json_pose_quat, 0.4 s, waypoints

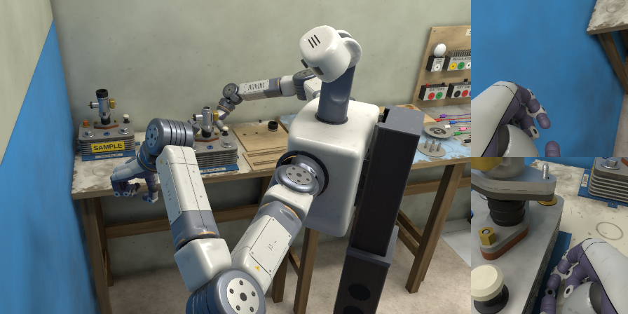R 565 -373 23, -30 40 -87, 79 61 0, 1, tips 17 35 106, 18 57 108, 6 44 63, -10 41 57, -22 41 51. L 375 353 293, 0 0 -100, -100 9 0, 7, tips 18 -31 107, 18 -63 108, 6 -43 74, -10 -40 66, -21 -39 60. Base. Camera -123 975 879, 34 -78 -52, -91 -42 3
{"right": {"position": [0.565, -0.373, 0.023], "rotation": [0.232, -0.427, -0.866, -0.114], "gripper": 0.001, "thumb": [0.017, 0.035, 0.106], "index": [0.018, 0.057, 0.108], "middle": [0.006, 0.044, 0.063], "ring": [-0.010, 0.041, 0.057], "little": [-0.022, 0.041, 0.051]}, "left": {"position": [0.375, 0.353, 0.293], "rotation": [0.000, 0.675, -0.738, 0.001], "gripper": 0.007, "thumb": [0.018, -0.031, 0.107], "index": [0.018, -0.063, 0.108], "middle": [0.006, -0.043, 0.074], "ring": [-0.010, -0.040, 0.066], "little": [-0.021, -0.039, 0.060]}, "base": [0.000, 0.000, 0.000]}

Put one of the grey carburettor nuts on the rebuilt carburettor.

{"right": {"position": [0.565, -0.373, 0.033], "rotation": [0.233, -0.426, -0.867, -0.114], "gripper": 0.000, "thumb": [0.018, 0.042, 0.102], "index": [0.020, 0.050, 0.104], "middle": [0.006, 0.045, 0.063], "ring": [-0.010, 0.043, 0.056], "little": [-0.021, 0.041, 0.051]}, "left": {"little": [-0.021, -0.039, 0.059]}}
